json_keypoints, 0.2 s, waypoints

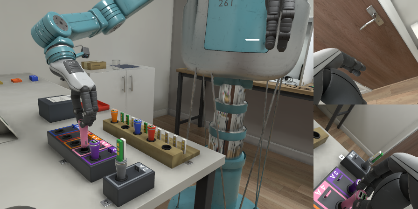R 533 -280 119, 1 1 -100, 39 92 2, 14, tips 15 32 124, 23 61 125, 6 61 125. L 464 92 310, 0 0 -100, -100 0 0, 96, tips 15 12 123, 21 -106 124, 4 -106 125. Base. Camera 947 70 313, -89 -36 -28, -39 92 4
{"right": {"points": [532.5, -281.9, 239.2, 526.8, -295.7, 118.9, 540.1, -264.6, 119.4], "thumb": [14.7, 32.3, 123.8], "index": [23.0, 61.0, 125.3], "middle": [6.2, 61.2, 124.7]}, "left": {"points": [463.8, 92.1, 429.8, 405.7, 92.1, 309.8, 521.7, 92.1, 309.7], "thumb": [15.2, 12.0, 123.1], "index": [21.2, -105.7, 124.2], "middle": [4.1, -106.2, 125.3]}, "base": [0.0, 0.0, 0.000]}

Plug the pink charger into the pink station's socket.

{"right": {"points": [532.4, -281.6, 238.9, 529.4, -289.2, 118.8, 537.5, -270.7, 119.1], "thumb": [18.7, 63.1, 109.8], "index": [20.3, 43.5, 118.4], "middle": [5.5, 46.2, 117.7]}, "left": {"points": [463.7, 92.2, 429.8, 405.7, 92.1, 309.8, 521.7, 92.2, 309.7]}, "base": [0.0, 0.1, 0.000]}
